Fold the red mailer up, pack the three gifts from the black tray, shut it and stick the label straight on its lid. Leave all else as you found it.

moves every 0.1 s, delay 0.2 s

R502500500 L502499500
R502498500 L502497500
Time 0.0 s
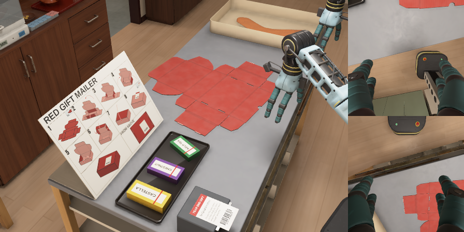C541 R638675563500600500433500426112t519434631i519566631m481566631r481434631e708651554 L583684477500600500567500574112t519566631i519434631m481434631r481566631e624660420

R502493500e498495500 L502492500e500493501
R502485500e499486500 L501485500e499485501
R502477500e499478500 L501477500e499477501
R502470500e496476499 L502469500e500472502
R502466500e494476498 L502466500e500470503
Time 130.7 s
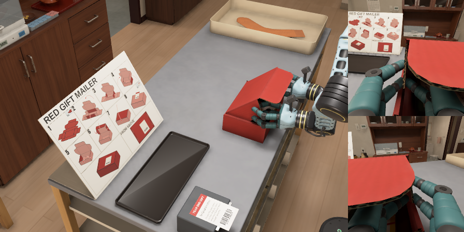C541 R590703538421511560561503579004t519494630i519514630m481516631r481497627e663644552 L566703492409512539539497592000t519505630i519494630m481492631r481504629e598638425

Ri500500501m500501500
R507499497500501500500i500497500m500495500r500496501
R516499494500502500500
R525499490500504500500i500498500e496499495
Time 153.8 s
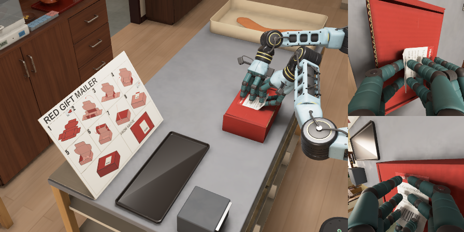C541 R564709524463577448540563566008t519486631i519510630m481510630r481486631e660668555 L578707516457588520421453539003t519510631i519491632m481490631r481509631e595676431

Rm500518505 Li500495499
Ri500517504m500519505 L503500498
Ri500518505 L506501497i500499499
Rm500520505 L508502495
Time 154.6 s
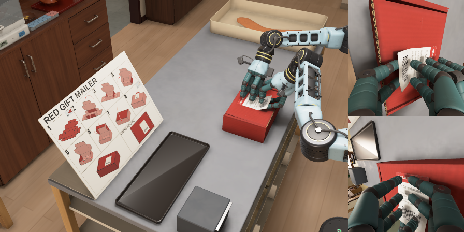C541 R564709524463577448540563566009t519486631i519512630m481511630r481486631e661668555 L580708516457588520421453539015t519515631i519484631m481485631r481516631e595677430

R501509499500499499500 L500501500500500500500
R501509499m500522504
Ri500520504
hold
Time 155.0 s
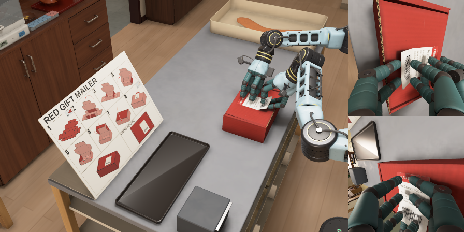C541 R564708524463577448540564566010t519486631i519513631m481512630r481486631e660668554 L581708515458588520421453539014t519515631i519484631m481485631r481516631e595677430

Rm500523504
hold
Ri500520504 L499501500
Rm500523505
Rm500524505
Ri500520504
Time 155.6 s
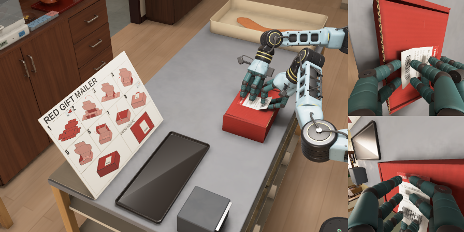C541 R564708524463577448540564566011t519486631i519513631m481513631r481486631e660668554 L581708515457588520421453539014t519515631i519484631m481485631r481516631e595677430

hold
Ri500520504
hold
Rm500525504
Ri500521504 L502500499
L506499497
R501506500 L511493495
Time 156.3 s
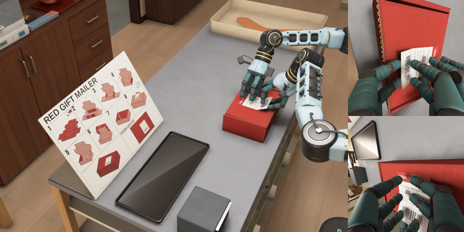C541 R564708524463577448540564566011t519486631i519514631m481513631r481486631e660668554 L581708515458588520421453539014t519515631i519484631m481485631r481516631e595678430

R501499500 L515485492
R502494499m500525504 L509476481
R504491498i500519504 L496469464
R510491495i500515503m500520503 L482467447e484480453
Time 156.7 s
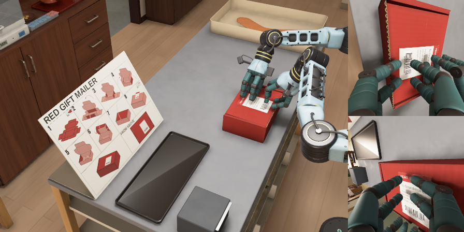C541 R563708523464577448540564566014t519486631i519517632m481516632r481486631e660668554 L584705513457588520421453539014t519515631i519485631m481485631r481516631e595677430

R517492488i500510502m500514502e513494513 L471469436e484480438
R523496482i500504500m500508501e517494518 L465474430e489486434
R526500478i500498499m500502500 L462478428e495492432
R524505481i500488498m500497500 L460482427
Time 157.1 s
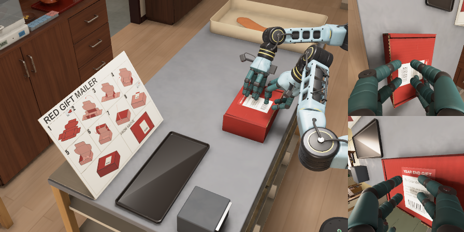C541 R567705521464578448540563566028t519486631i519531635m481531635r481486631e664666558 L577695495457588521421453539014t519515631i519485631m481485631r481516631e590672412

R518509486i500486497m500493499 L459483427
R512512491i500487497m500491499 L466486438
R506514495m500491498 L478491460
R503513498m500493498
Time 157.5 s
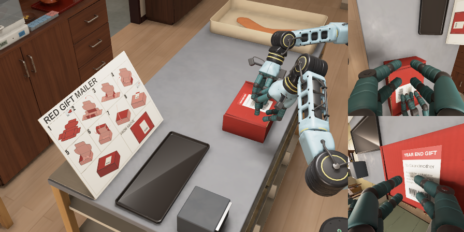C541 R573706516464578448540563566017t519486631i519520633m481525634r481486631e668665562 L566690475458588521421453539014t519515631i519485631m481485631r481516631e590671395

R501512500m500496499
R501509500
L500500499
Ri500504501m500504502
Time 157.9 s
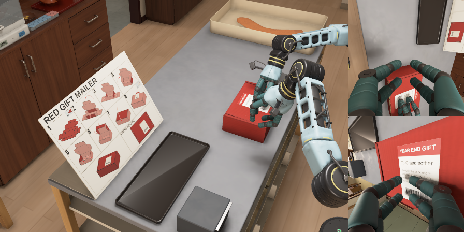C541 R574709515464578448540563566009t519486631i519511630m481511630r481486631e668667562 L562688468458588520421453539014t519515631i519485631m481485631r481516631e592670387

Ri500506502m500506502
Rm500507502
Ri500508503m500508503
Rm500509503
Ri500509503m500510503
Ri500510504m500511504
R500497499t500488500i500524503m500525503r500488500 Lt500513500i500488501m500488501r500512500
R500485499t500481500i500535501m500536501r500481500 Lt500518500i500482501m500482501r500517500
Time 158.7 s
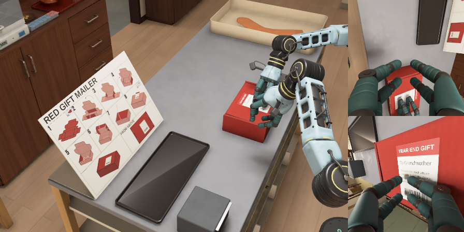C541 R574710515464578448540563566008t519486631i519510629m481510629r481486631e668667562 L562688467458588520421453539014t519515631i519485631m481485631r481516631e592670387

R504475504t500483500i500538499m500539499 Li500484500m500484500
R511469514i500534498m500535498
R521466527i500524497m500525497
R531465539i500501500m500502500
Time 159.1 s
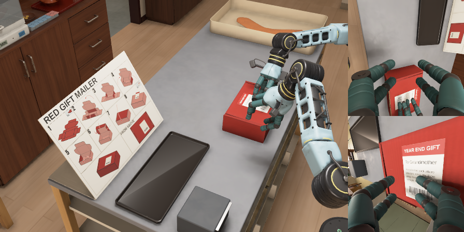C541 R574706515464578448540563567045t519470631i519531631m481531631r481471631e668666562 L562688467458588520421453539043t519530631i519471631m481471632r481529631e592670386

R539466548i500486501m500486501
R543467553i500483502m500482502
R545468556i500487501m500486501
R545468556e539489516
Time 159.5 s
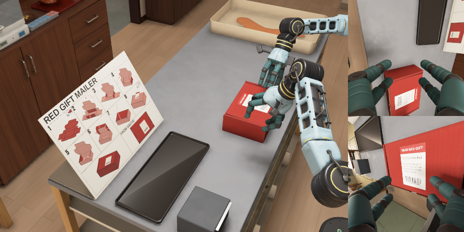C541 R583694528464577448540563566059t519467631i519543630m481544630r481467631e680662570 L562688467458588520421453539050t519533631i519467631m481467631r481533631e592670386

R545468556
R545468556
R538473546
R525482530
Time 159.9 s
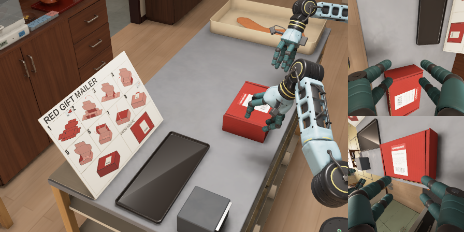C541 R595686543463577448540563566050t519467631i519534631m481534631r481467631e691659575 L562688467458588520421453539050t519533631i519467631m481467631r481533631e592670387

hold
hold
hold
hold
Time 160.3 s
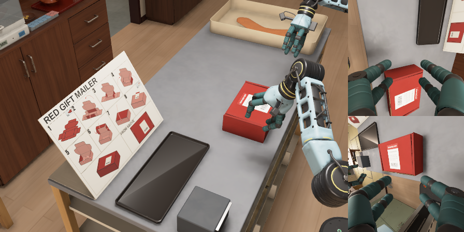C541 R605679555464577448540563566050t519467631i519533631m481533631r481467631e698658576 L562688468458588520421453539050t519533631i519467631m481467631r481533631e592670387

hold
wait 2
L502499498
hold
hold
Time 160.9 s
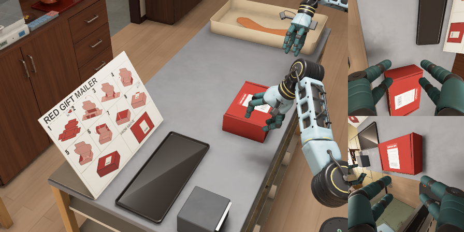C541 R605679556464577448540563566050t519467631i519533631m481533631r481467631e698658576 L562688468458588520421453539050t519533631i519467631m481467631r481533631e592670387

hold
hold
hold
hold
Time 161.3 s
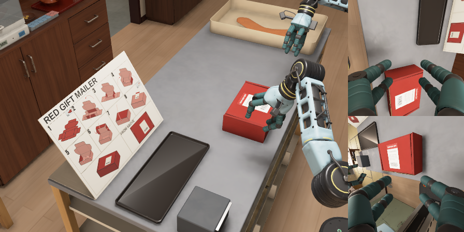C541 R605679556464577448540563566050t519467631i519533631m481533631r481467631e698658576 L562688467458588520421453539050t519533631i519467631m481467631r481533631e592670386

hold
hold
hold
hold
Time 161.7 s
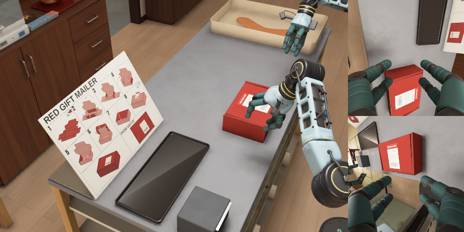C541 R605679556464577448540563566050t519467631i519533631m481533631r481467631e698658576 L562688467458588520421453539050t519533631i519467631m481467631r481533631e592670386

hold
hold
hold
hold
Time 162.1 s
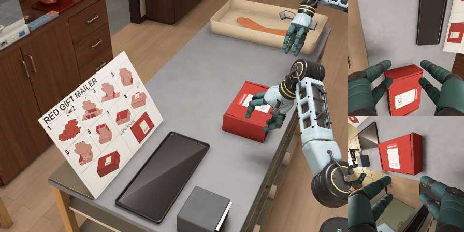C541 R605679556464577448540563566050t519467631i519533631m481533631r481467631e698658576 L562688467458588520421453539050t519533631i519467631m481467631r481533631e592670386

done
